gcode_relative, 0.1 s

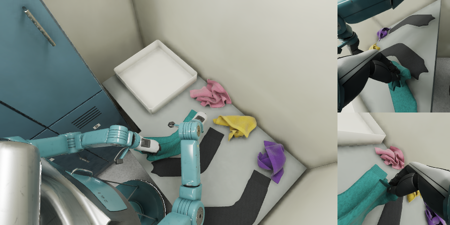R 582 -131 888, 0 0 -100, 100 0 0, 0, tips 15 37 125, 21 49 125, 5 48 125. L 362 -29 889, 0 0 -100, -57 82 0, 0, tips 14 -37 126, 22 -50 126, 5 -50 125. Base. Camera 266 -257 1744, 31 30 -90, 57 -82 -7

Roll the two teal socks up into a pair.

T1 G91 G1 X2.2 Y5.1 Z-4.0
T2 G91 G1 X3.3 Y6.7 Z-4.0
